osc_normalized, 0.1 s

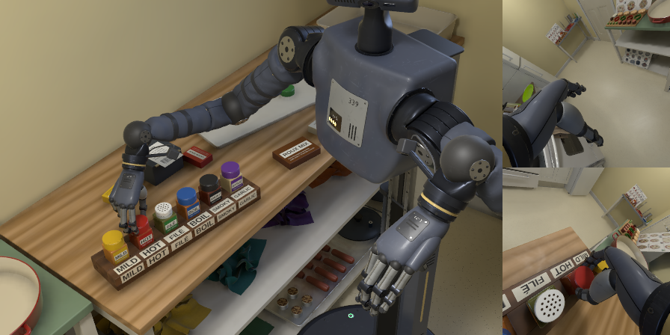R 533 -314 113, 0 0 -100, 77 64 0, 44, tips 14 17 124, 24 76 125, 6 76 125, -10 40 61, -21 41 55. L 373 441 463, 0 0 -100, -100 0 0, 96, tips 15 12 123, 21 -106 124, 4 -106 125, -13 -107 122, -28 -104 102. Base. Camera 884 950 1238, -38 -70 -61, -85 52 -6

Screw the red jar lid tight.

[0.005, -0.001, 0.000, -0.001, 0.001, -0.317, 0.39, 0.000, 0.000, 0.000, 0.000, 0.000, 0.000, 0.000, 0.000, 0.000, 0.000, 0.000, 0.000, 0.000, 0.000, 0.000, 0.000, 0.000, 0.000, 0.000, 0.000, 0.000, -1.00, 0.000, 0.000, 0.000, 0.000, 0.000, 0.000, 0.000, 0.000, 0.000, 0.000, 0.000, 0.000, 0.000, 0.000, 0.000, 0.000, 0.000, 0.000]
